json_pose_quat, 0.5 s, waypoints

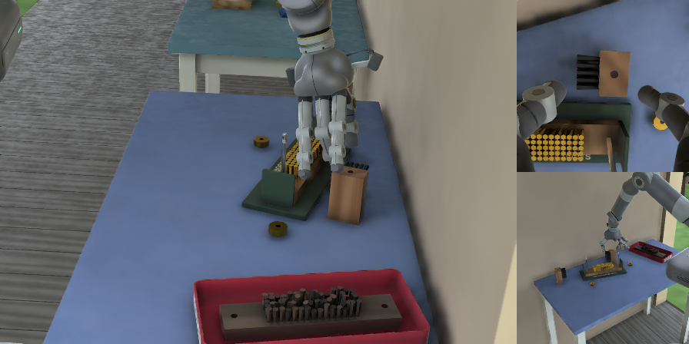R 718 -47 130, 28 -17 -94, -46 -89 3, 77, tips 0 -51 176, 30 125 157, 0 48 178, -30 118 163. Camera 414 -1291 729, 11 88 -46, 99 -11 4
{"arm": {"position": [0.718, -0.047, 0.130], "rotation": [0.052, 0.958, -0.233, 0.160], "gripper": 0.077, "thumb": [0.000, -0.051, 0.176], "index": [0.030, 0.125, 0.157], "middle": [0.000, 0.048, 0.178], "ring": [-0.030, 0.118, 0.163]}}

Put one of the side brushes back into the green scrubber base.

{"arm": {"position": [0.729, -0.055, 0.089], "gripper": 0.076, "index": [0.030, 0.126, 0.156], "middle": [0.000, 0.048, 0.179], "ring": [-0.030, 0.121, 0.160]}}
